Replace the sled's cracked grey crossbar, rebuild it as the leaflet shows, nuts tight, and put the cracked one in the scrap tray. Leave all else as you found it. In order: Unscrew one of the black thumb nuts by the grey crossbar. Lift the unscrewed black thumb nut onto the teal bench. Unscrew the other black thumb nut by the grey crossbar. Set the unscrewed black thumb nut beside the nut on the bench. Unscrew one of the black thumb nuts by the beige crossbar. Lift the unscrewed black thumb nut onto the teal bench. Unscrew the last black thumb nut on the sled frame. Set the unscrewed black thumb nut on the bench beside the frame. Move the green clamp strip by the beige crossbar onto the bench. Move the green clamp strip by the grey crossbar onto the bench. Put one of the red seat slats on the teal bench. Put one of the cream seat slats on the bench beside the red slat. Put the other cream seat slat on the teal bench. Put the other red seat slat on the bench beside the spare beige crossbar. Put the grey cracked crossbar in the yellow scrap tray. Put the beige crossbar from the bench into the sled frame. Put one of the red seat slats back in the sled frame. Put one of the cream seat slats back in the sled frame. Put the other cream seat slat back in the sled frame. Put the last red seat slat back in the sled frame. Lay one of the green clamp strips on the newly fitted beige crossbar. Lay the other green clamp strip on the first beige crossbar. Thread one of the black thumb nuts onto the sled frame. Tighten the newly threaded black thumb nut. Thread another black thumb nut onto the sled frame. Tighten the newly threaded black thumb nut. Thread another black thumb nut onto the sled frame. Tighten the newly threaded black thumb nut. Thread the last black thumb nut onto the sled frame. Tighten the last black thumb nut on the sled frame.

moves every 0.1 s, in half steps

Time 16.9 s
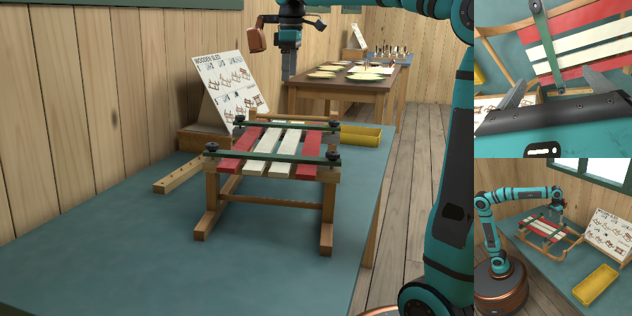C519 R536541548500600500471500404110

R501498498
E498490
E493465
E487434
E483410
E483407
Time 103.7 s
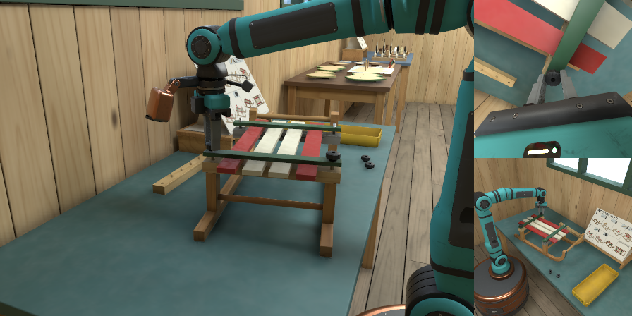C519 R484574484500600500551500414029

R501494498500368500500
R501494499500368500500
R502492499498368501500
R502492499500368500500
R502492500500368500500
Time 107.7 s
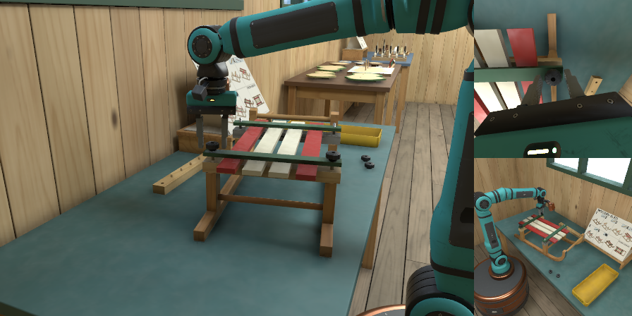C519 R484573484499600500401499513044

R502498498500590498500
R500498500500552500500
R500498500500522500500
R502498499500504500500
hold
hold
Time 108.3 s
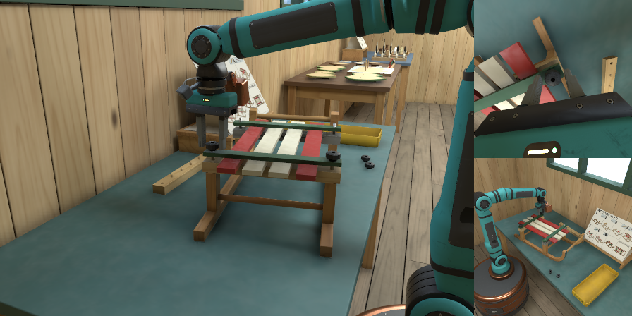C519 R484574484500600500410500544044

R502498499500500500460
R502498499500500500460
R502498499500500500460
hold
R502498499500486500500
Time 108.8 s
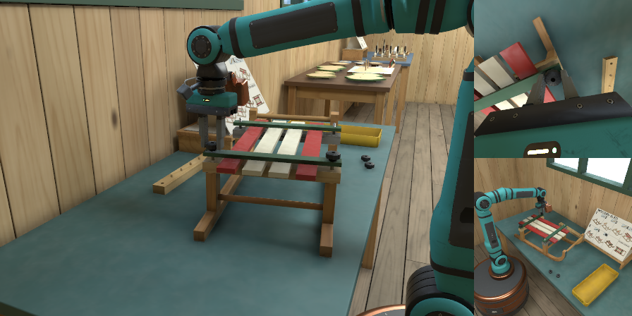C519 R484574484500600500410500544031

R502498499500456500500
R502498499500422500500
R502498499500396500500
R502496500500380500500
R502496500500374500500
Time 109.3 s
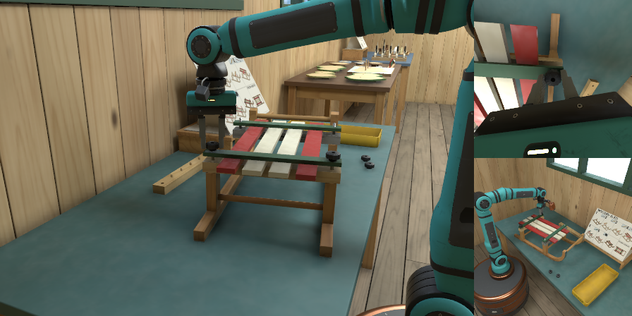C519 R484574484500600500401500485031

R502496500500372500500
R502496501500372500500
R501496498502370501500
R501496499501370501500
R502496499500372500500
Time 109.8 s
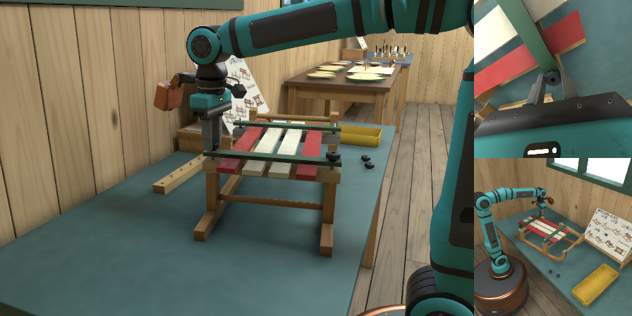C519 R484573484500600500461500408031

R502496499500372500500
R502494500500372500500
R502494500500370500500
R502494500500370500500
R501494498500372500500
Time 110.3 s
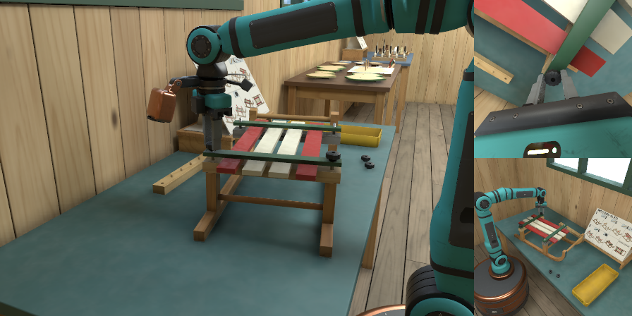C519 R484573484500600500559500419031

R501494498500372500500
R501494499500372500500
R502494499500370500500
R502494499500370500500
R502492500500372500500
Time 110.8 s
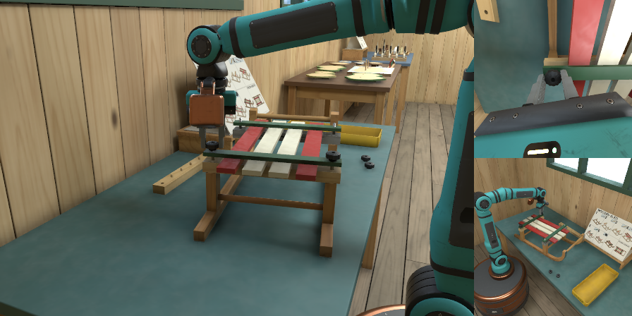C519 R484573484500600500600500508031

R502492500500378500500
R502492499500388500500
R501492498500412500500
R501498498500450500500
hold
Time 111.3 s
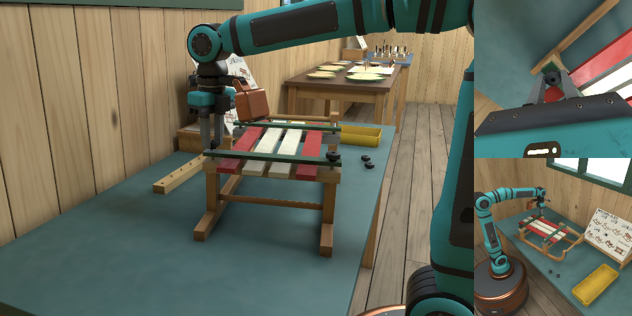C519 R484573484500600500566500575031

hold
hold
R500482500
R497466497500502500500
R481448490500510500500
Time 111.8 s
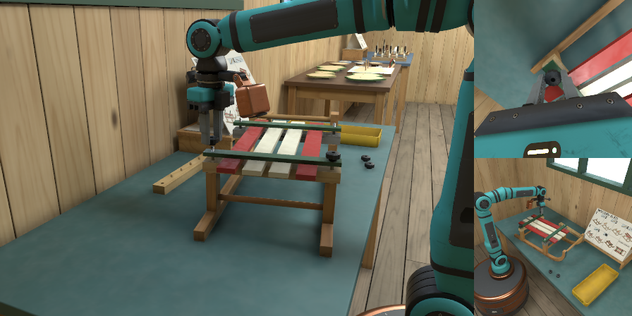C519 R483569484500600500565500576031

R459444483500524500500
R425456470500554500500
R403476460500584500500
R393496455500604500500
R396506455499612502500
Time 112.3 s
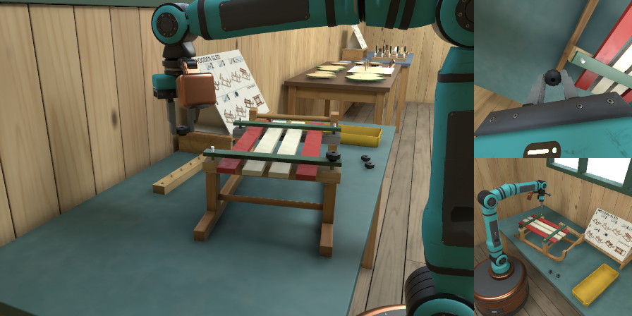C519 R464563477501600500595499530031

R400516459499614502500
R404522461500616502500
R405534461500616502500
R407544460500618502500
R413558463499620503500
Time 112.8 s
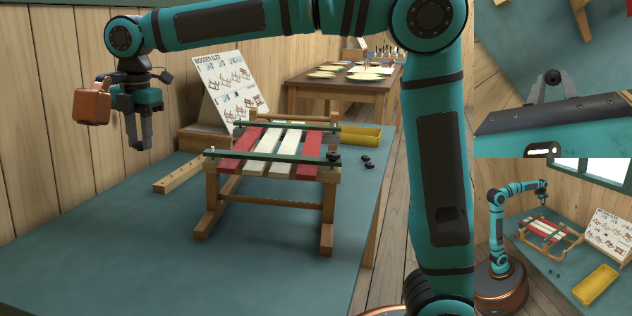C519 R442570468501600500582499442031

R421570467499622503500
R431582472500622503500
R440590476500622503500
R452602480501620503500
R461612483500618500500
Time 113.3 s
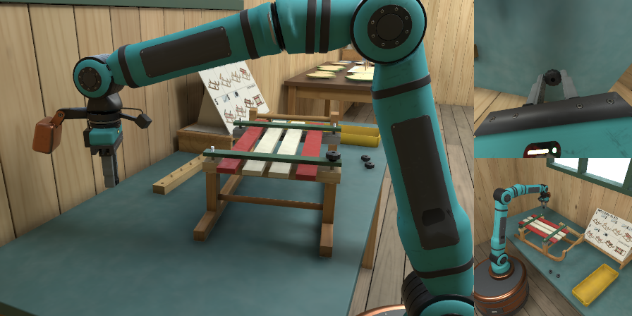C519 R428590462500600500500500400031

R473624487500596500500
R481630492500568500500
R493612496500536502500
R497586497501516502500
R502556499
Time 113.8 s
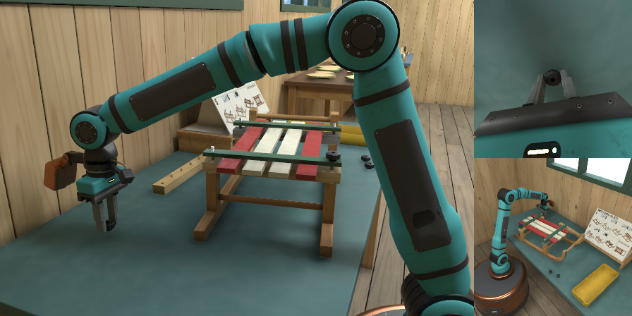C519 R424615460500600500460500408031

R502538499
R503520501
hold
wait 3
R501498502
hold
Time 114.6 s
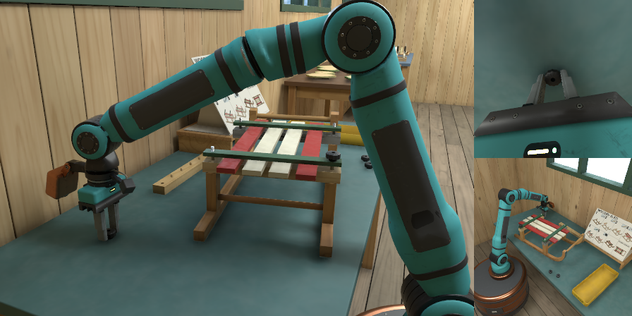C519 R424619460500600500460500408031

R501500502
hold
hold
R503500501500500500517
hold
hold
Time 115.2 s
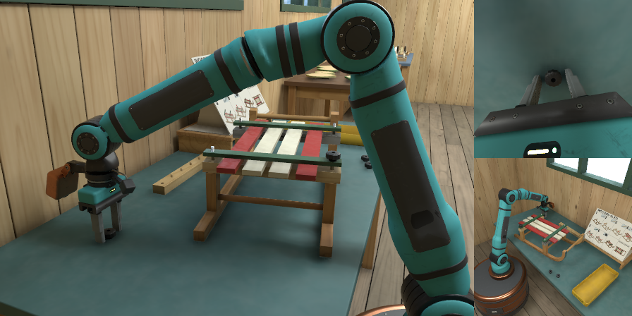C519 R424619461500600500460500408048

hold
R502490499
R502476499
R503454501
R503422501500504500500
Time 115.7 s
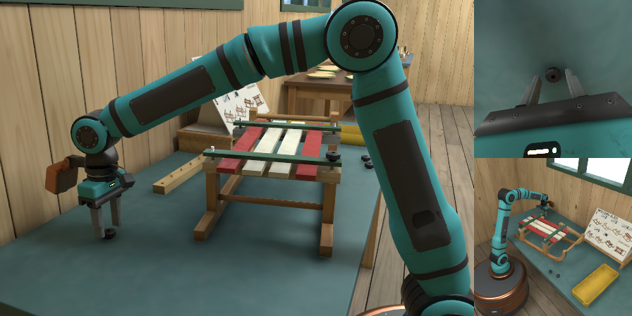C519 R425614461500600500460500408048

R507392501500512500500
R518366501500530500500
R532350503500550500500
R551348502500574500500
R570356504500592500500
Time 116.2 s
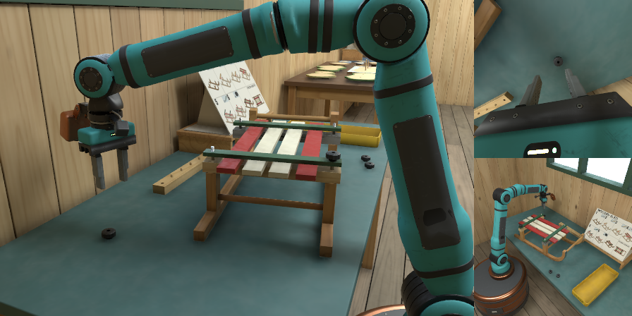C519 R431584461500600500430500429048

R590370505500602500500
R611386506500606500500
R630406507500608500500
R641426509501610498500
R649444509498610498500
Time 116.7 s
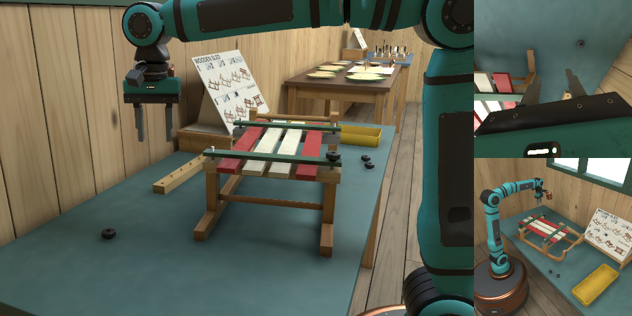C519 R458561463499600500400499506048

R654460509498610498500
R661474507500610498500
R663484508499608498500
R661494509501608497500
R663498510500610497500
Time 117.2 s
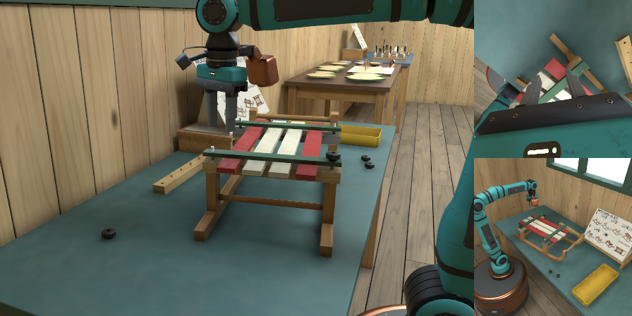C519 R493557465499600500440499580048

R662500509500610497500
R663500508499606497500
R662502509499600497500
R662502509498588498500
R660502507500564498500
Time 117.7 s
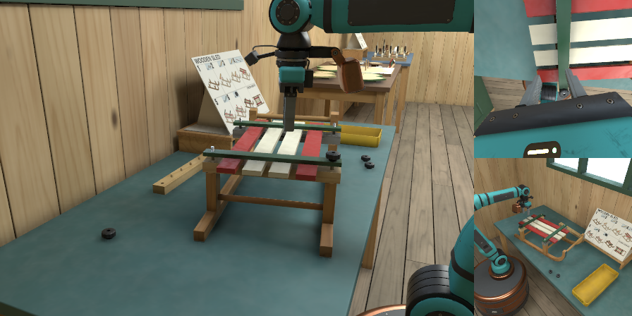C519 R529557467499600499514501599048

R649504506500542498500
R625510506502526498500
R592518505501516498500
R553526504
R522528504
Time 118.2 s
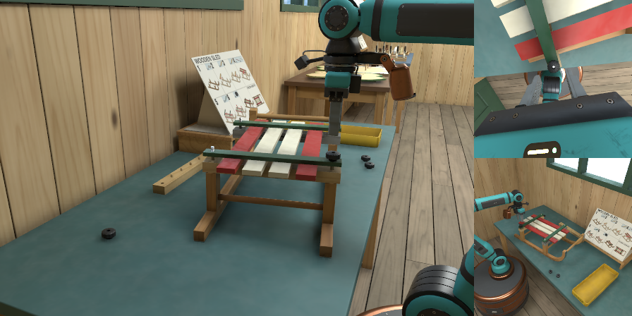C519 R551560467499600500530500595048

R505518503
hold
hold
R502500499
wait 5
R500512500
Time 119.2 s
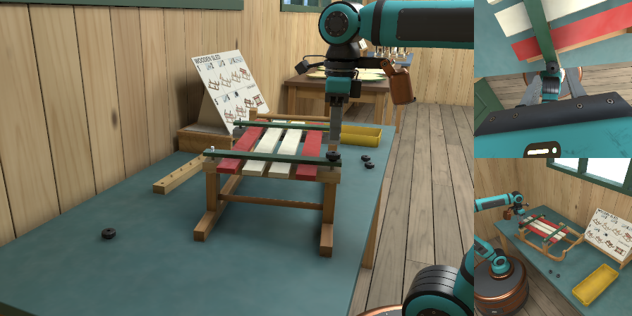C519 R552562468500600500530500595048

R500528500
R500546500
R500554500
R500552500
R500538500
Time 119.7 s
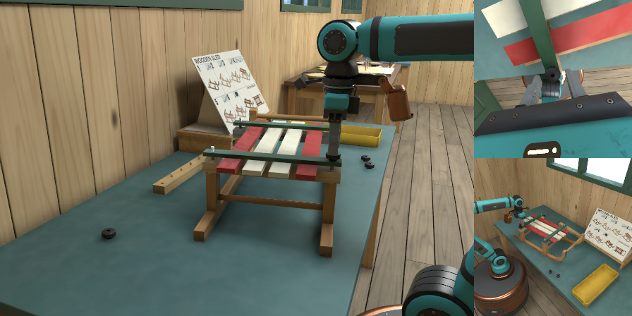C519 R552570468500600500530500595048

R502522499
hold
hold
hold
R500498500500500500460
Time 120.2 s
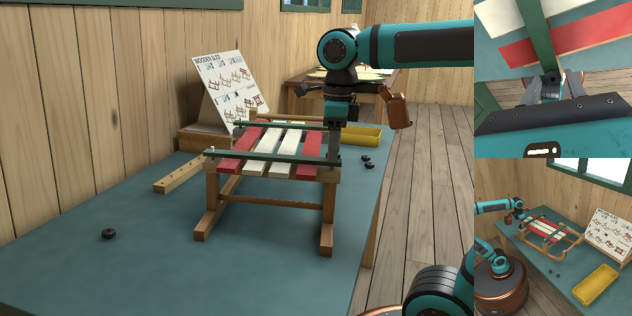C519 R552574467500600500530500595048

R500498500500500500460
R501498502500500500465
hold
R501498502500496500500
R501498502500468500500
R501498502500434500500
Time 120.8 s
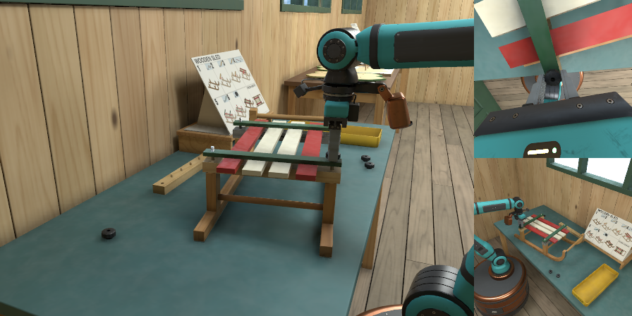C519 R552574467500600500525500597031

R500498500500402500500
R500498500500384500500
R500498500500374500500
R500498500500372500500
R500498500500372500500
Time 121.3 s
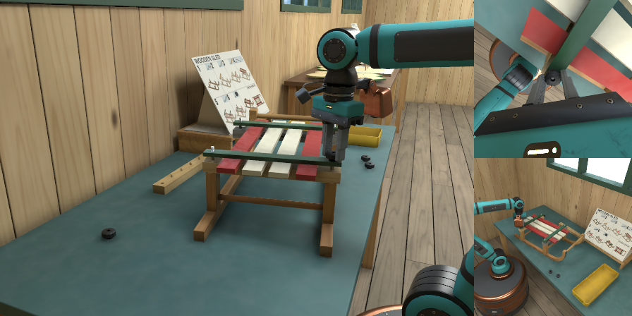C519 R552574468500600500440500580031

R500498500500372500500
R500496500500372500500
R502496499500372500500
R502496499500374500500
R502496500500374500500
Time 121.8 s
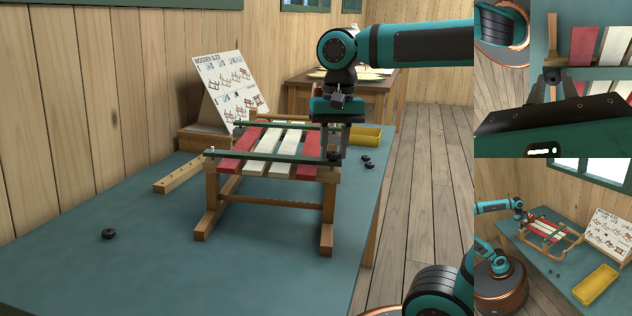C519 R552574468500600500400500492031

R502496500500372500500
R502496499500372500500
R503496499500372500500
R503496500500372500500
R503496500500372500500
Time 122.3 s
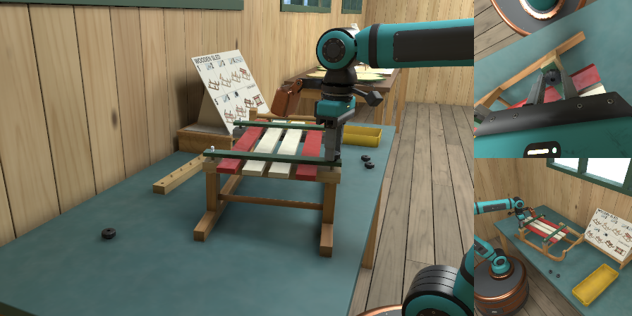C519 R551574468500600500454500411031

R503496501500372500500
R502494501500372500500
R502494500500372500500
R504494501500372500500
R504494501500372500500
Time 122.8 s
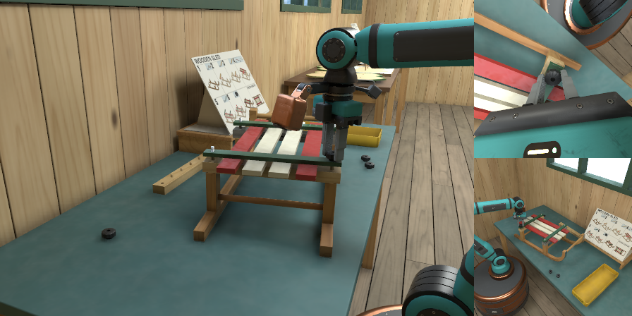C519 R551574467500600500551500414031

R503494502500372500500
R501494501500372500500
R501494502500374500500
R501494502500374500500
R500494502500374500500
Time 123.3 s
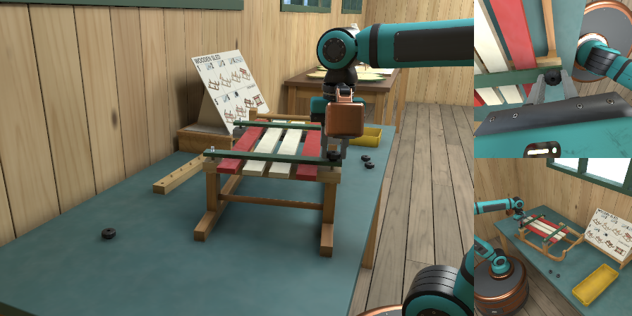C519 R552574467500600500600500497031

R500494502500382500500
R500494502500394500500
R499494502499428502500
hold
R499494502500490500500
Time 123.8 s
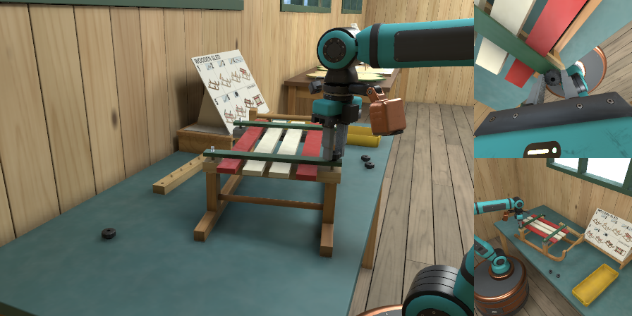C519 R552574467500600500579500561031

hold
hold
R499494502500500500513
hold
hold
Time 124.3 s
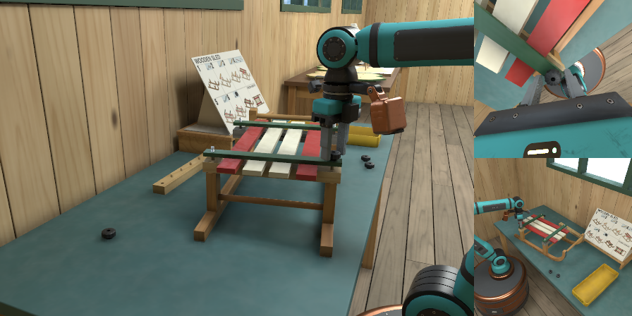C519 R552574468500600500577500563044

hold
R503498500499504502500
R503498500499528502500
R502498501500562500500
R500500500500596500500
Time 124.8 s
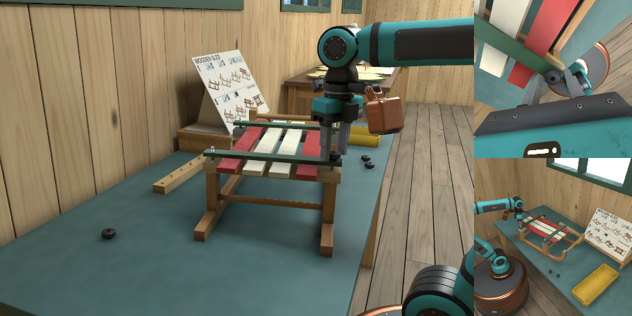C519 R552573468500600500587500550044

R500500500500618500500
R500500500500628500500
R500500500500632500500
R500500500500632500500
R502500500500632500500
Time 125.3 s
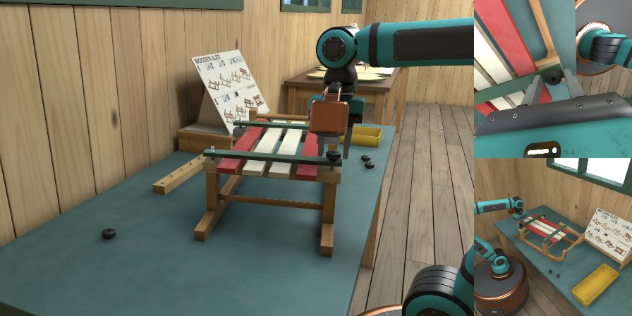C519 R552574468500600500594500465044

R502498499500632500500
R500498500501632502500
R500498500500632503500
R502500501499632502500
R502500501500632500500
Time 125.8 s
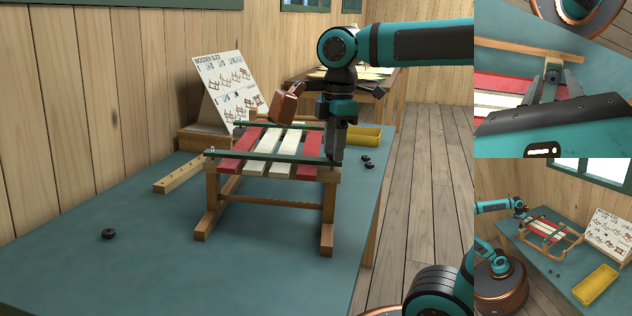C519 R552574468500600500517500401044

R500500500500632500500
R500500500502632500500
R502500499500632500500
R502500499500632500500
R500498500500632500500
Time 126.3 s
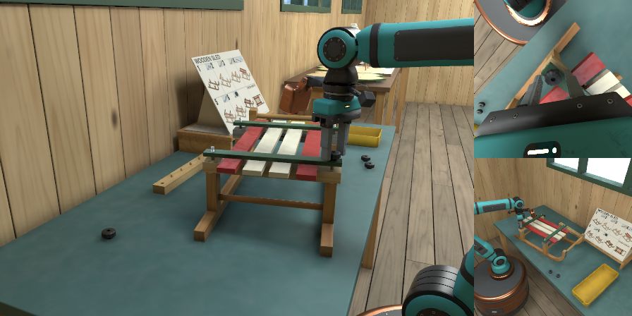C519 R552574468499600499417499445044

R500498500501632498500
R500500500501632498500
R500500500500632500500
R500500500500630500500
R500498500500630500500
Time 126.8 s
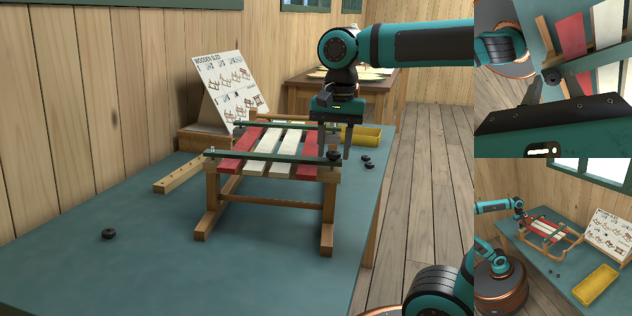C519 R552574468499600500410499544044

R500500500499632498500
R500500500499632498500
R502500501498624499500
R502500501498610499500
R502498501500576500500
